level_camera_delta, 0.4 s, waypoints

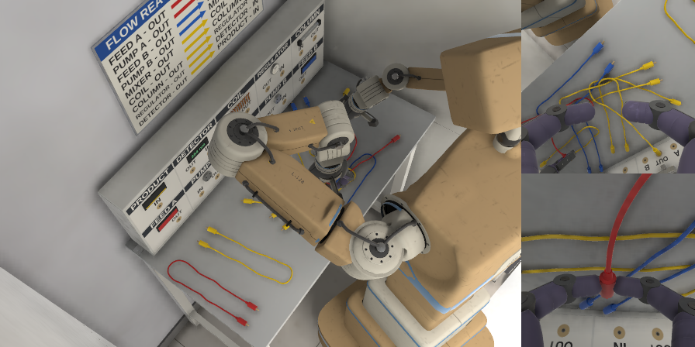R 111 1355 956, -37 89 26, -58 0 -81, 8, tips 0 -13 129, 0 11 130. L 59 1158 610, -1 100 6, -96 0 -26, 22, tips 0 20 130, 0 -19 130. Base. Camera 1390, -7 86 50, 100 9 0

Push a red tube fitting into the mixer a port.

R533498414500461500492t500517488i500473479 L501500500500500500501i500500500 B500500500
